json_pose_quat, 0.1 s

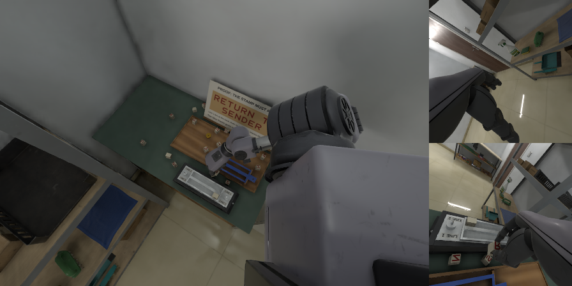R 191 -304 898, 3 3 -100, 79 61 4, 5, tips 14 32 124, 22 60 126, 5 45 63, -12 43 56, -28 40 51. L 276 280 932, -1 34 -94, -92 -37 -12, 96, tips 15 12 123, 26 -105 124, 5 -106 125, -16 -106 122, -40 -102 103. Base. Head -83 66. Camera 167 -59 1751, 5 -40 -91, -99 -12 0
{"right": {"position": [0.191, -0.304, 0.898], "rotation": [0.009, 0.443, 0.896, 0.020], "gripper": 0.005, "thumb": [0.014, 0.032, 0.124], "index": [0.022, 0.060, 0.126], "middle": [0.005, 0.045, 0.063], "ring": [-0.012, 0.043, 0.056], "little": [-0.028, 0.040, 0.051]}, "left": {"position": [0.276, 0.280, 0.932], "rotation": [0.141, -0.821, 0.544, 0.099], "gripper": 0.096, "thumb": [0.015, 0.012, 0.123], "index": [0.026, -0.105, 0.124], "middle": [0.005, -0.106, 0.125], "ring": [-0.016, -0.106, 0.122], "little": [-0.040, -0.102, 0.103]}, "base": [0.000, 0.000, 0.000], "head": [-1.452, 1.151]}

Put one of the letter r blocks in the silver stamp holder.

{"right": {"position": [0.173, -0.255, 0.901], "rotation": [0.001, 0.372, 0.928, 0.022], "gripper": 0.000, "thumb": [0.017, 0.047, 0.119], "index": [0.021, 0.045, 0.120], "little": [-0.027, 0.039, 0.051]}, "left": {"position": [0.276, 0.281, 0.932]}}
